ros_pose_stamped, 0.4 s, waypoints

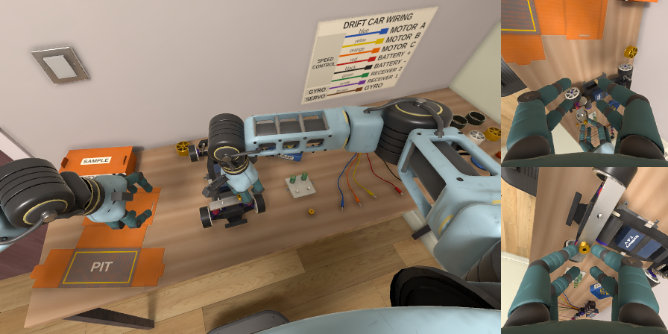R 431 -101 139, 7 -16 -98, 91 42 0, 18, tips 19 -17 132, 19 17 132, -19 15 131, -19 -15 131. L 435 140 202, 37 -26 -89, 88 -22 43, 36, tips 19 26 131, 19 -26 131, -19 -26 132, -19 26 131. Base. Head -17 53. Camera 125 -21 655, 58 -18 -80, -29 -96 0
right_pose: {position: {x: 0.4312, y: -0.1010, z: 0.1388}, orientation: {x: 0.537, y: 0.839, z: -0.046, w: 0.074}}
right_gripper: {position: 0.0175}
right_thumb: {thumb_x: 0.0188, thumb_y: -0.0167, thumb_z: 0.1316}
right_index: {index_x: 0.0186, index_y: 0.0170, index_z: 0.1316}
right_middle: {middle_x: -0.0186, middle_y: 0.0155, middle_z: 0.1312}
right_ring: {ring_x: -0.0186, ring_y: -0.0149, ring_z: 0.1315}
left_pose: {position: {x: 0.4345, y: 0.1399, z: 0.2018}, orientation: {x: 0.777, y: 0.585, z: 0.070, w: 0.222}}
left_gripper: {position: 0.0361}
left_thumb: {thumb_x: 0.0186, thumb_y: 0.0262, thumb_z: 0.1313}
left_index: {index_x: 0.0186, index_y: -0.0261, index_z: 0.1311}
left_middle: {middle_x: -0.0186, middle_y: -0.0264, middle_z: 0.1316}
left_ring: {ring_x: -0.0186, ring_y: 0.0263, ring_z: 0.1309}
base: {forward: 0.0000, left: 0.0000, turn_left: 0.000}
head: {pan: -0.299, tilt: 0.920}

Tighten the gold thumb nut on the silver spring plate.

right_pose: {position: {x: 0.4391, y: -0.0943, z: 0.1361}, orientation: {x: 0.240, y: 0.967, z: -0.021, w: 0.084}}
right_gripper: {position: 0.0110}
right_thumb: {thumb_x: 0.0188, thumb_y: -0.0135, thumb_z: 0.1314}
right_index: {index_x: 0.0186, index_y: 0.0142, index_z: 0.1315}
right_middle: {middle_x: -0.0186, middle_y: 0.0079, middle_z: 0.1312}
right_ring: {ring_x: -0.0186, ring_y: -0.0058, ring_z: 0.1315}
left_pose: {position: {x: 0.4346, y: 0.1393, z: 0.2019}, orientation: {x: 0.777, y: 0.585, z: 0.070, w: 0.222}}
left_gripper: {position: 0.0364}
left_thumb: {thumb_x: 0.0187, thumb_y: 0.0256, thumb_z: 0.1313}
left_index: {index_x: 0.0186, index_y: -0.0258, index_z: 0.1310}
left_middle: {middle_x: -0.0186, middle_y: -0.0259, middle_z: 0.1315}
left_ring: {ring_x: -0.0186, ring_y: 0.0265, ring_z: 0.1308}
base: {forward: 0.0003, left: 0.0005, turn_left: 0.000}
